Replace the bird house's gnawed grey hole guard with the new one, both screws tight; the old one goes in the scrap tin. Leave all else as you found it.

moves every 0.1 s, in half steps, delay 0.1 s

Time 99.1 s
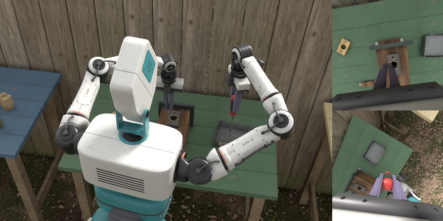C543 R566784555500600500518500402029e592741489 L496826595501600501598499483010e424747574

L408502441497500503500
L406502442
L408508443
L413516444
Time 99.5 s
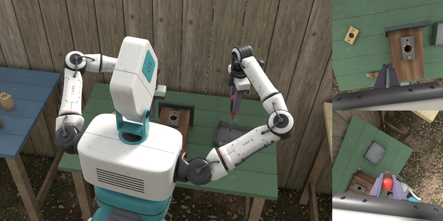C543 R566784555500600500518500402029e592741489 L478826584500600501598500483010e408743573

L419536450
L427554456
L432568459
L437576461e455526497
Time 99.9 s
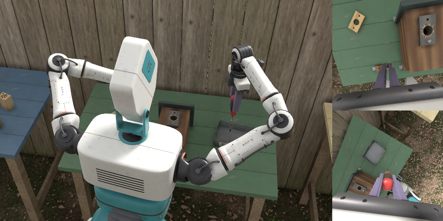C543 R566784555500600500518500402029e592741489 L461835573500600500598500483010e391744572

L440582462e464528499
L442582464e465538501
L452578469e463558503
L463570476e468568504
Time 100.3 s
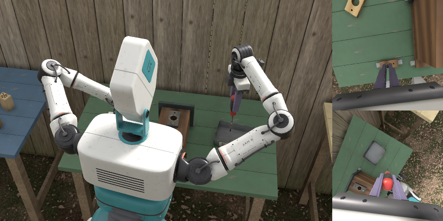C543 R566784555500600500518500402029e592741488 L448853565500600500598500483010e382751571

L477550486e480554502
L490530495e490536501
L497514499e496516501
hold
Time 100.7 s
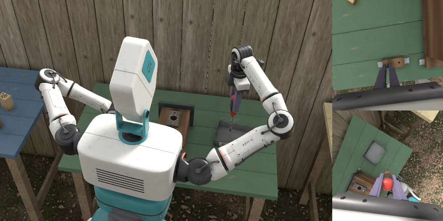C543 R566784555500600500518500402029e592741489 L444864562500600500599500483010e377763572

hold
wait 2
L502500499
L504502501
L506506500
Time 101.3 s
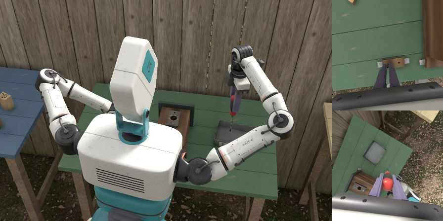C543 R566784555500600500518500402029e592741489 L444864563500600500599500483010e378763572

L504508501
L500506500
L498506501
L500508500
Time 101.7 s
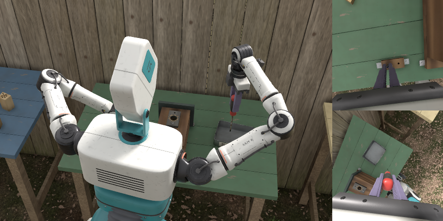C543 R566784555500600500518500402029e592741489 L445865563500600500598500483010e379764573

L500508500
L500506500500500500514
hold
hold
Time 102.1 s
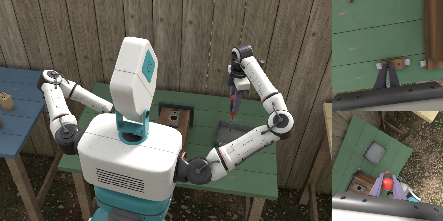C543 R566784555500600500518500402029e592741489 L445867563500600500598500483023e379765573

hold
hold
hold
hold
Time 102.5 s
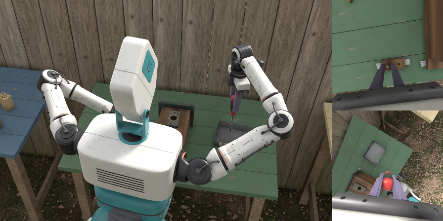C543 R566784555500600500518500402029e592741489 L445867563500600500598500483024e379765573

hold
hold
L500482500
L500466500
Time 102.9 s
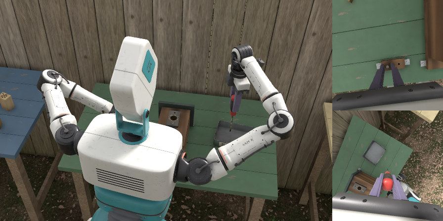C543 R566784555500600500518500402029e592741489 L445865563500600500598500483024e378764573

L502464499
L504468501
L517456507
L531440513
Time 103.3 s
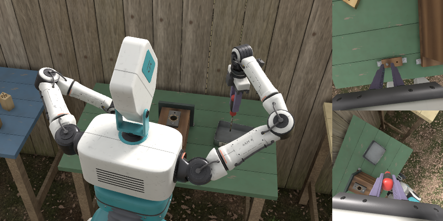C543 R566784555500600500518500402029e592741489 L446856563500600500599500483024e378760572

L548430518e535458506
L559428519e547458508
L564428522e549462508
L564430524e550464505
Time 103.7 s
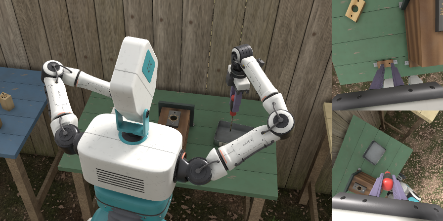C543 R566784555500600500518500402029e592741489 L457842567500600500598500483024e384753573

L567436525
L574446527
L581460531502500499500
L586470532
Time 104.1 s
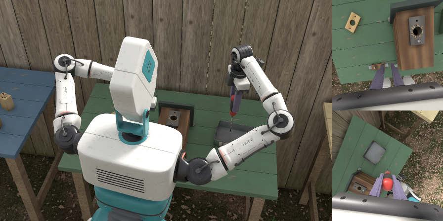C543 R566784555500600500518500402029e592741489 L475828574499600500598501483024e402746574

L588474533
L588474533
L586484532
L579496530501500497500
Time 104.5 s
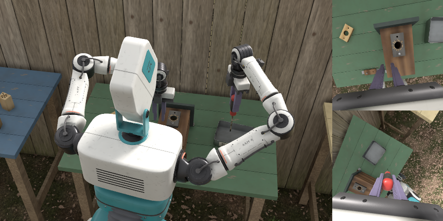C543 R566784555500600500518500402029e592741489 L494823581499600500598501483024e421747574

L562518524
L541536518
L523536512
L510524505
